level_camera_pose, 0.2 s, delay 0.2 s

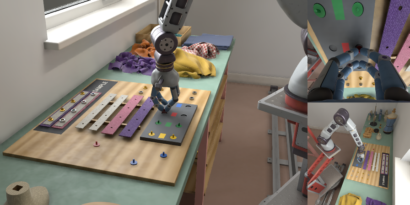R 46 531 1175, 5 98 19, -96 0 28, 2, tips 19 -7 147, 18 11 147, -18 7 146, -18 -5 146. Base. Camera 581, 0 41 91, 100 0 0
R512633544505598519404500528002t500500500i500500500m500500500r500500500 B500500500

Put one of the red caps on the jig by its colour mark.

R511634543505598519404500528000t500503499i500496499m500496499r500503499
